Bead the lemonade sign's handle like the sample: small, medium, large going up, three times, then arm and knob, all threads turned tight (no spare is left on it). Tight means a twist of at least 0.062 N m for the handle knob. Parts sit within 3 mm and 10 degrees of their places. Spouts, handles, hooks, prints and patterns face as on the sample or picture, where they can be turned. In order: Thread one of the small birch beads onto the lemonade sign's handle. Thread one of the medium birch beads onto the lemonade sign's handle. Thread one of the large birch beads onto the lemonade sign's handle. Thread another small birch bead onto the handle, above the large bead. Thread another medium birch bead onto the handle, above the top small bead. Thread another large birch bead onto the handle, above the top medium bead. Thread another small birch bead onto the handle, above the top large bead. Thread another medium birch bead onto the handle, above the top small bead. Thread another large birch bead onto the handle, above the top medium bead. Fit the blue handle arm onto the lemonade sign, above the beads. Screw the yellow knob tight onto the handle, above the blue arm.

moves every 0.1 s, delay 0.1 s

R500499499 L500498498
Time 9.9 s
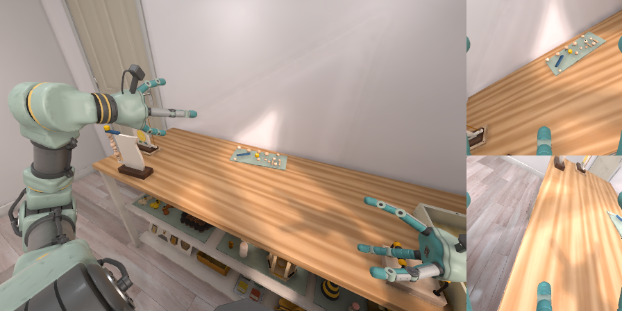C531 R574590311411520542544510589142t500418647i571541647m429541647e611614228 L455536371555525580583496445142t500582647i571459647m429459647e391583319 E537530

R500496499 L500496498
R500489499e500490501 L500489498e500490500
R500480498e500481501 L500480498e500481500
R500471498e500473501 L500471498e500472501
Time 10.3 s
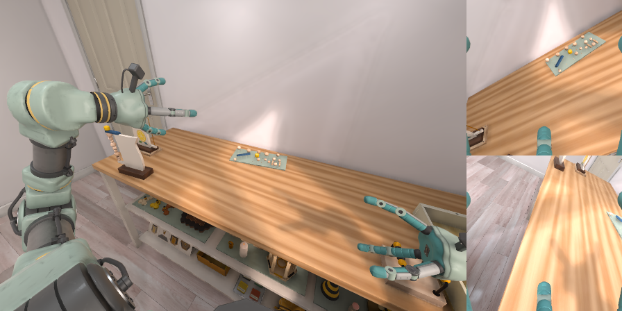C531 R574589311411520542544510589142t500418647i571541647m429541647e612615228 L455535371555525580583496445142t500582647i571459647m429459647e391583319 E537530

R500468498e501470501 L500467498e500469501
R500469498e501470502 L500468498e500469501
R501473499e499473501 L500472499e500474500
R500482499e497480500 L500481499e501483499
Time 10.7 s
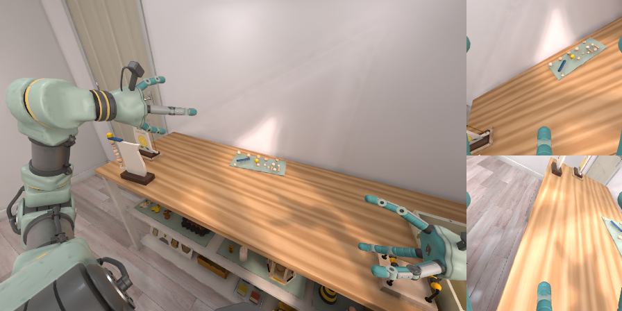C531 R574588311411520542544510589142t500418647i571541647m429541647e612614228 L455534371555525580583496445142t500582647i571459647m429459647e391582320 E537530

hold
hold
hold
hold
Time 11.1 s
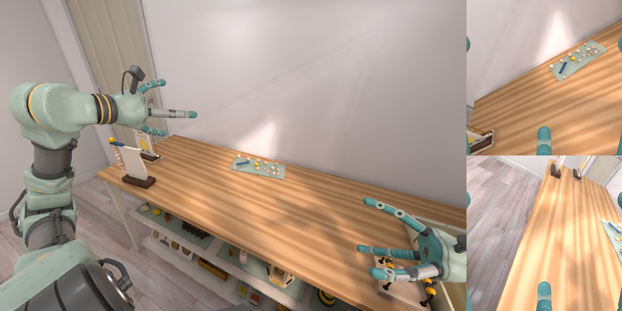C531 R574590311411520542544510589142t500418647i571541647m429541647e611614227 L455536371555525580583496445142t500582647i571459647m429459647e391583319 E537530

hold
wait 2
B501500504
B503501511
B505502520
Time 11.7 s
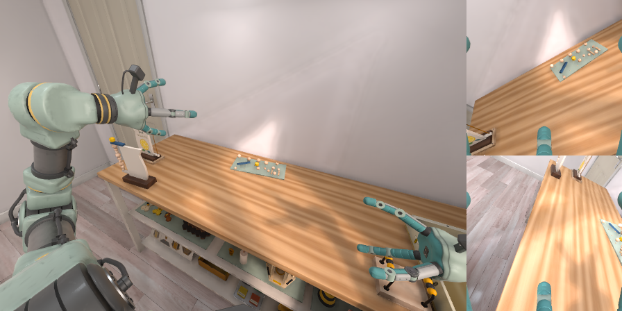C531 R574590311411520542544510589142t500418647i571541647m429541647e611614228 L455536371555525580583496445142t500582647i571459647m429459647e391583320 E537530

B507503528
B508504535
B510504542
B512505548
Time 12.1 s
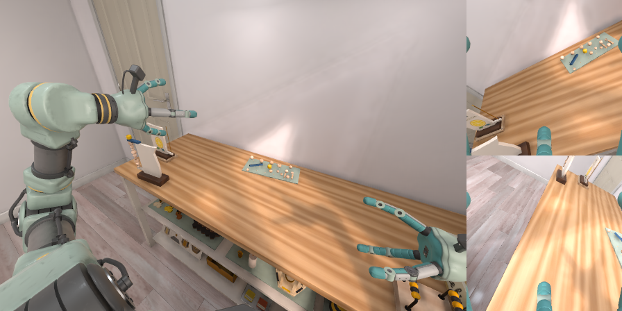C531 R574590311411520542544510589142t500418647i571541647m429541647e611614228 L455536371555525580583496445142t500582647i571459647m429459647e391583319 E537530

B513506555
B515507561
B516507567
B517507571
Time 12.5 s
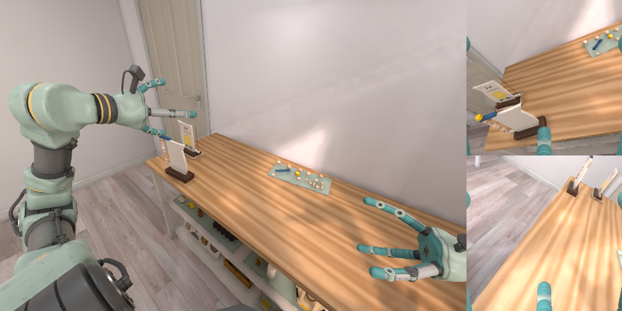C531 R574590311411520542544510589142t500418647i571541647m429541647e611614228 L455536371555525580583496445142t500582647i571459647m429459647e391583319 E537530

L500499498 B518508575
B519509579
B519509582
R500499499 B520509584
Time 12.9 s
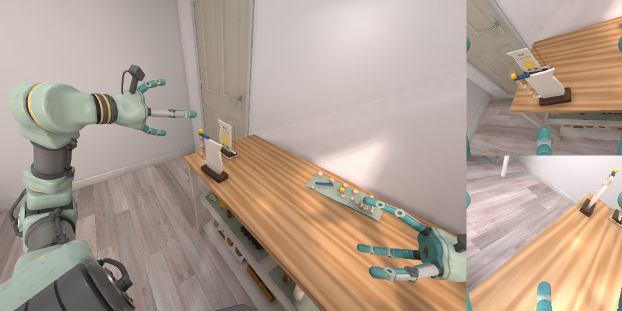C531 R574590311411520542544510589142t500418647i571541647m429541647e611614223 L455536371555525580583496445142t500582647i571459647m429459647e393583322 E537530

B520510585
B521510586
B520510586
B520509585
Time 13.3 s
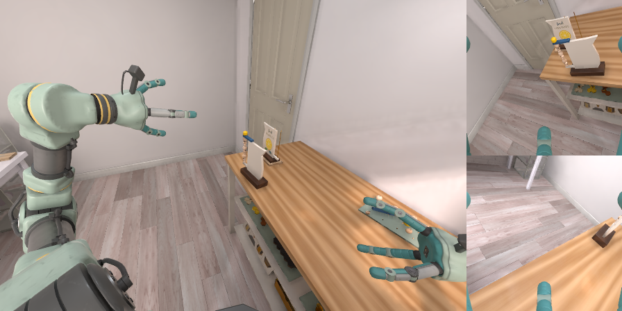C531 R574590311411520541544510589142t500418647i571541647m429541647e611614223 L455536371555525580583496445142t500582647i571459647m429459647e393583321 E537530

B520509583
B520509581
B519509578
B518508575
